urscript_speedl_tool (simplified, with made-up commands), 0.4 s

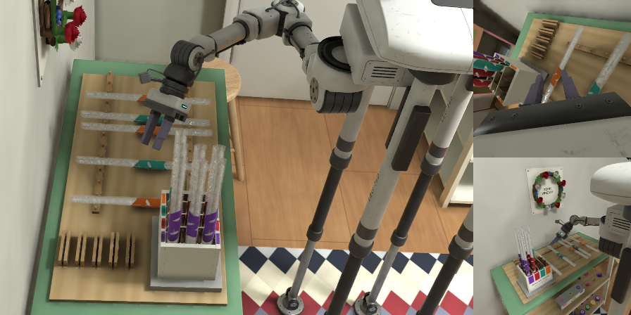R -49 1194 1278, -30 70 -64, -66 34 67, 34. Base. Camera 1366, 9 69 72, 99 -13 0

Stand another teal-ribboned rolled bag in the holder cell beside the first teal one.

speedl(in_tool([-0.036, 0.080, 0.029, -0.44, -0.42, 0.42]), a=5)
rq_move(175)
set_base([0.000, 0.000, 0.000])
